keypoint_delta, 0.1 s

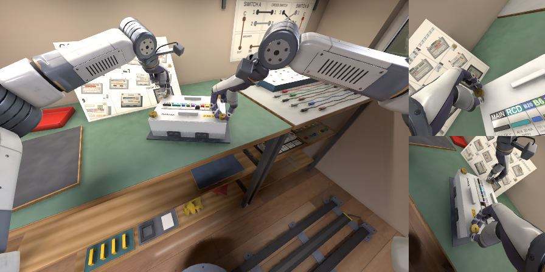R 59 239 378, 1 100 0, -78 1 63, 18, tips 15 30 124, 24 63 125, 6 63 125, -9 40 60, -21 41 54. L -162 239 546, 0 100 0, 3 0 -100, 18, tips 14 -30 124, 24 -63 125, 6 -63 125, -9 -40 59, -21 -40 53. Base. Head -2 41. Camera 336, 0 66 75, 100 0 0

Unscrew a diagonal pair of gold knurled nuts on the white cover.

R501500501491501519504500482t501515496i499493498m500493497r500500498l500500499 L500500501510500518490500483t502485496i499507497m500507497r499499499l500500499
